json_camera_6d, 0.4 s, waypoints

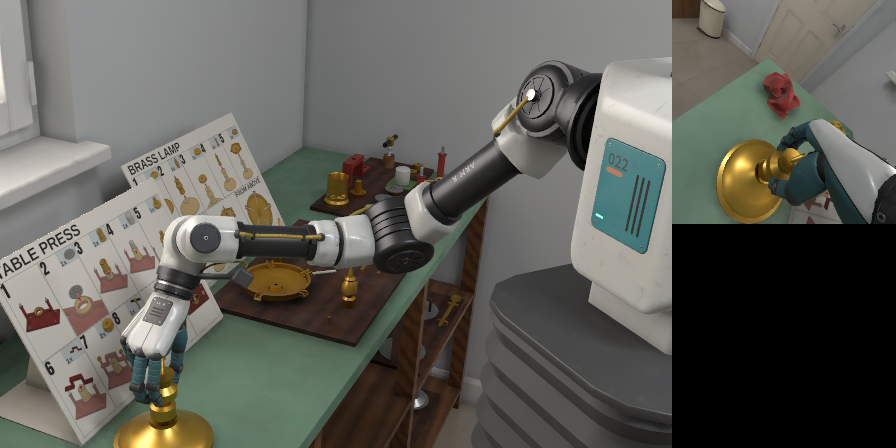R -257 242 1204, -6 91 42, -39 36 -84, 36, tips 16 21 124, 24 72 125, 7 73 125, -10 43 56, -22 42 51. Base. Camera 834, 5 -91 -41
{"arm": {"position": [-0.257, 0.242, 1.204], "rotation": [0.917, 0.215, -0.335, -0.394, 0.364, -0.844], "gripper": 0.036, "thumb": [0.016, 0.021, 0.124], "index": [0.024, 0.072, 0.125], "middle": [0.007, 0.073, 0.125], "ring": [-0.010, 0.043, 0.056], "little": [-0.022, 0.042, 0.051]}, "base": [0.000, 0.000, 0.000]}

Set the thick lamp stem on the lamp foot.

{"arm": {"position": [-0.256, 0.243, 1.205], "rotation": [0.915, 0.211, -0.345, -0.401, 0.362, -0.841], "gripper": 0.022, "thumb": [0.018, 0.049, 0.116], "index": [0.022, 0.058, 0.122], "middle": [0.006, 0.059, 0.120], "ring": [-0.010, 0.043, 0.056], "little": [-0.022, 0.042, 0.051]}, "base": [0.000, 0.000, 0.000]}
